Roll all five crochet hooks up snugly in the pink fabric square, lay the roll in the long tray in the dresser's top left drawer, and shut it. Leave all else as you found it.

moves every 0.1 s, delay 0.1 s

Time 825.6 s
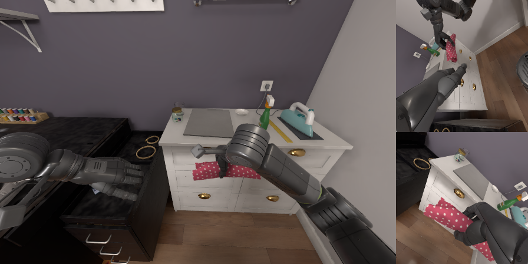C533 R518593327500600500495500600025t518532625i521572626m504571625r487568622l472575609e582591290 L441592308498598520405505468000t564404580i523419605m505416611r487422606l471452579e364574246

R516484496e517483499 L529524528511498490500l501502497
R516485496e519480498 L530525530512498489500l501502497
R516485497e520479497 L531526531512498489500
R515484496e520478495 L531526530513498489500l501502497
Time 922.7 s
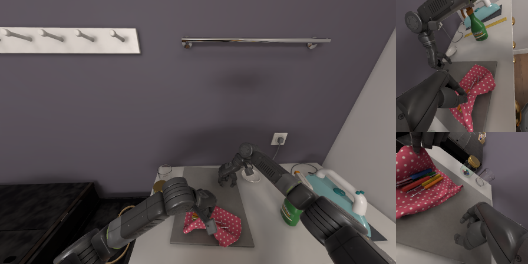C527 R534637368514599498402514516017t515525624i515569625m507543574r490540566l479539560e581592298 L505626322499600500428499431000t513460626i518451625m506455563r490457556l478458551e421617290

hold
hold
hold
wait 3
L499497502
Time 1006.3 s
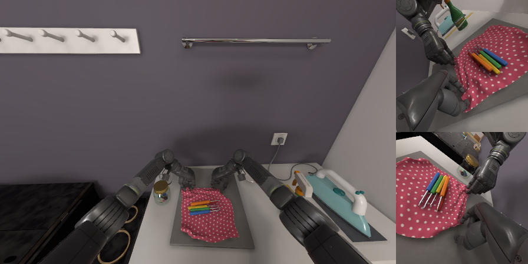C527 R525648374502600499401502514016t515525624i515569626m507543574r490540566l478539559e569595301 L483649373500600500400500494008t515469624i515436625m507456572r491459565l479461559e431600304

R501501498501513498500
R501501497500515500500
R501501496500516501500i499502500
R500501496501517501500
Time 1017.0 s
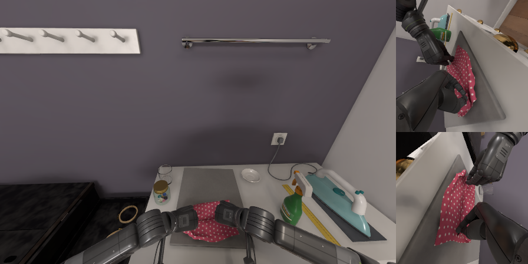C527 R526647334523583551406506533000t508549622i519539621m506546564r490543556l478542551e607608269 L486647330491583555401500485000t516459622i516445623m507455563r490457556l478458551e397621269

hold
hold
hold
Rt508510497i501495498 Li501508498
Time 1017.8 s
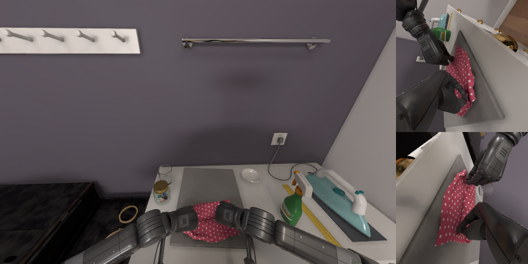C527 R526648334523583551406506533000t508547622i518541622m506545565r490542558l478541552e608608268 L486648330491583555401500485000t515461622i516444624m506456565r490458558l478460553e397621269

Rt508478502i497528503m500499507 Lt499510501i499492501l500500502
Rt502492500i499511500m500500502r500500502l500500502 Lm500500502r500501503l500500502
Rt500499500i500502500m500500501 Lt500501500r500500502
Rm500500501r500500502 Lm500500502r500500501l500500502
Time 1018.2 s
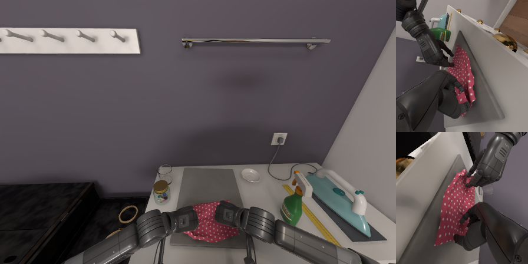C527 R527647334523583551406506533019t516523624i515571625m506544574r490541564l479539558e608608268 L486648330491583555401500485017t515476624i515431626m506457570r490459565l478461557e397622269

R500499499 L500498499m500500502
R500499498r500500501 Lm500500502l501500501
R500498498 L500498498l501500501
R500496498 L499497498
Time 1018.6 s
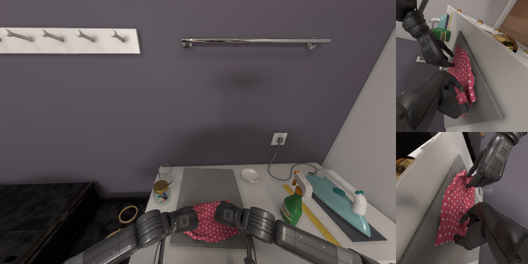C527 R527647334523583551406506533017t515524624i515570625m506543574r490541566l478539559e608608268 L486647330491583555401500485017t515476624i515430626m507457573r490460566l478461559e397621269

R500491498499500501500 L499492497499499500500
R500487497496499501500 L499487497497499499500
R501485497491497501500 L499485498493498498500
R503485497487495502500e506479512 L498485498488496497500
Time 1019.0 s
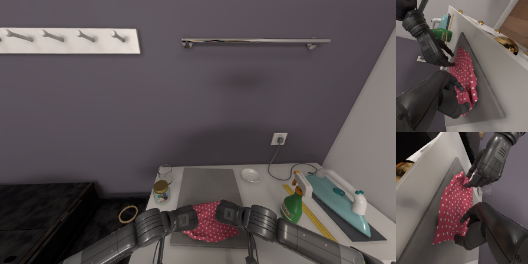C527 R527644333522584549405506532017t515524624i515570625m506543574r490541566l478539559e609606269 L485644329491584553401500484017t515476624i515430626m507457574r490460566l479461560e397621270

R504487495484493503500 L498486497484495496500
R505489492483493504500 L499489496483495496500
R506492488483493504500 L499491495482495496500
R506495484482493504500 L499493494483495496500
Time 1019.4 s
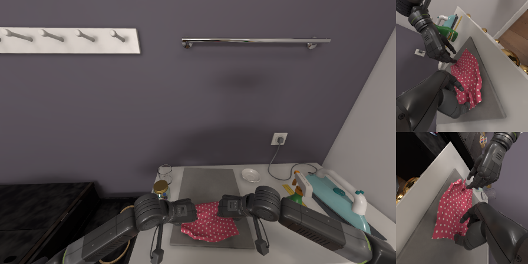C527 R528639330514594532403508522017t515524624i515570625m506543574r490541566l478539559e611598273 L485639327493594534403501477017t515476624i515430626m507457574r490460566l479461560e398618275

R506497483482493504500 L499495494483495496500
R506497484484493504500 L500496495484495496500
R505498487487494503500 L499497496487496496500
R503498491490496502500 L499498496491497498500
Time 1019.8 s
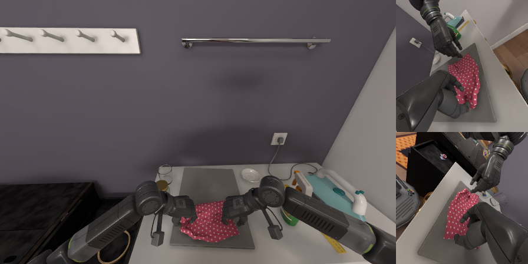C527 R530638323507599508401506509017t515524624i515569625m506543574r490541566l478539559e613595273 L485638324498600509405500470017t515476624i515430626m507457574r490460566l479461560e400617278

R501498494
R500499497 L500498499
L500499499500500500500
L500499499
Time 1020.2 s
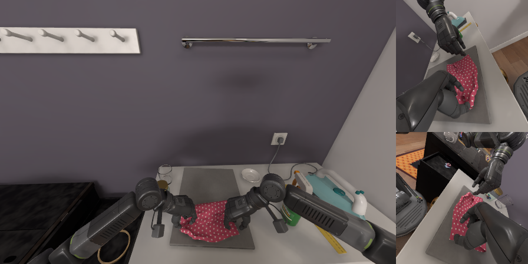C527 R531638320505600500400505505017t515524624i515569625m506543574r490541566l478539559e613595273 L485637322499600501406499467017t515476624i515430626m507457574r490460566l479461560e400617278

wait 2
L499499500
hold
L499500499
L499500499
hold
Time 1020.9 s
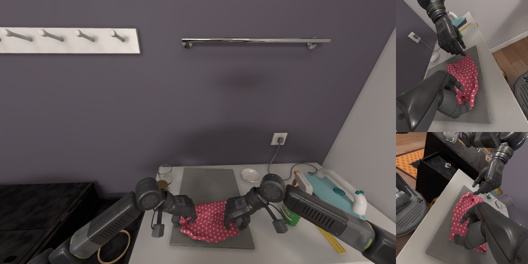C527 R531638320505600500400505505017t515524624i515569625m506543574r490541566l478539559e613595273 L485637322499600500406499467017t515476624i515430626m507457574r490460566l479461560e400617278

hold
R498502500500495501500t500499500i500501500 L502501498500495499500t500501500i500499500
R497505500500490502500 L504503497500490499500
R497508500500487502500 L506505495500486499500
R497509500500485502500 L508506495500484500500
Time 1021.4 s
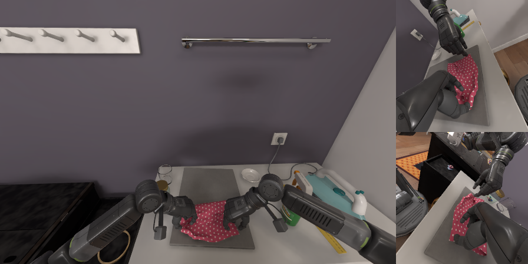C527 R531639320503600500400503498018t515523624i515570625m506544574r490541566l478539559e611596274 L485638322500600500408500461018t515476624i515430626m507457574r490460566l479461560e401618277

R497511500500487502500 L508506494500483500500
R498512500500491502500 L508506495500483500500
R499512499 L506508496500487500500
R500511499500499500500 L504510497500492500500
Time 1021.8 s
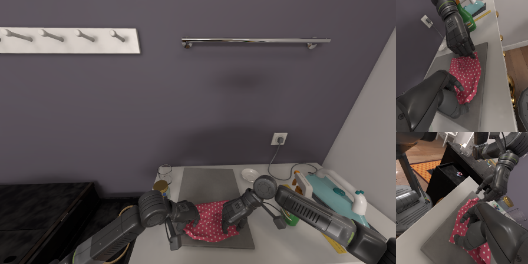C527 R529644320500600500402500480019t515523624i515570625m506544574r490541566l478539559e608599276 L489641320500600500421500439019t515477624i515429626m507457574r490460566l479461560e404623274

R500509499 L501511497500496500500
R500506500 L500511499
R499503500 L499509499
L499507500
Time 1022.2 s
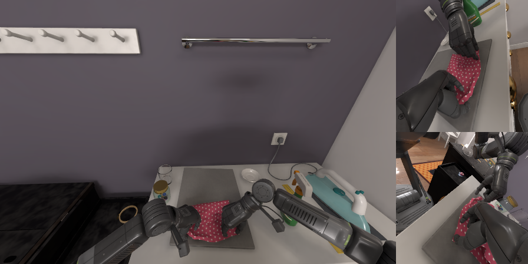C527 R529648320500600500402500479019t515523624i515570625m506544574r490541566l478539559e607600275 L490646320500600500426500433019t515477624i515429626m507457574r490460566l479461560e406626271

L500504500
L500501500
Ri499501500
hold
